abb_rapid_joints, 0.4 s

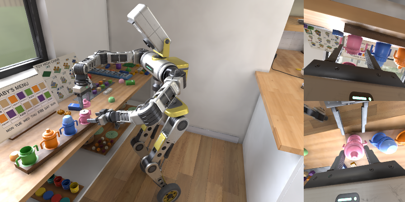R joints 90 14 -85 75 88 -94 -76, 502 -35 158, 1 0 -100, 68 73 1, 58. L joints 79 39 -119 112 146 31 114, 470 3 73, 62 -71 -33, 75 66 -1, 66. Torso joints 390. Base. Camera 594 1018 734, -39 -78 -48, -90 43 4
T_ROB_R: MoveAbsJ [89.8,14.4,-85.1,75.3,88.4,-94.2,-76.5], vmax, fine, tool0;
T_ROB_R: g_MoveTo 58.4;
T_ROB_L: MoveAbsJ [79.1,38.7,-118.9,112.0,145.9,31.4,114.4], vmax, fine, tool0;
T_ROB_L: g_MoveTo 66.3;
Set_torso [389.8];
Set_base [0.0,0.0,0.0];

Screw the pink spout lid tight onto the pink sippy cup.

T_ROB_R: MoveAbsJ [86.9,14.9,-86.5,73.7,85.8,-91.7,-78.6], vmax, fine, tool0;
T_ROB_R: g_MoveTo 52.3;
T_ROB_L: MoveAbsJ [77.3,32.0,-117.0,104.6,147.6,31.3,114.5], vmax, fine, tool0;
Set_base [-0.2,0.0,0.0];
